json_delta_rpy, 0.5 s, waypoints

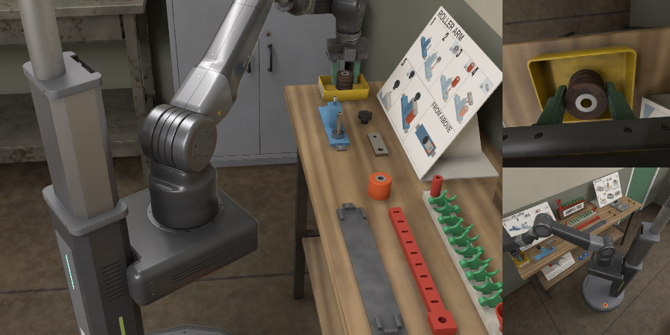R 730 218 43, -1 0 -100, 85 -53 0, 50. Base. Camera -466 -988 888, 48 67 -56, 81 -59 -2

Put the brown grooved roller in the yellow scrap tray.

{"arm": {"position": {"x": -1.0, "y": -0.3, "z": -14.3}, "rotation": {"roll": 0.0, "pitch": -0.4, "yaw": 0.0}, "grip": 0.60}, "base": {"forward": 0.1, "left": 0.1, "turn_left": 0.0}}
